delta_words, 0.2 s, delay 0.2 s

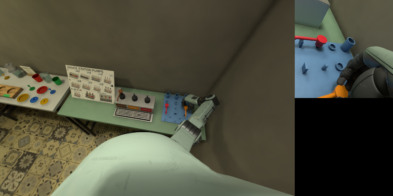R 326 882 503, 0 100 0, -57 0 82, 23, tips 20 36 148, 31 78 150, 8 78 150, -13 49 71. Base. Head -8 56. Camera 945, 0 83 56, 100 0 0

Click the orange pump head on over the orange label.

R left 25 up 52 away 2 tipaway 0 close 15t502526491i498487496m499486495r500501496 B500500500
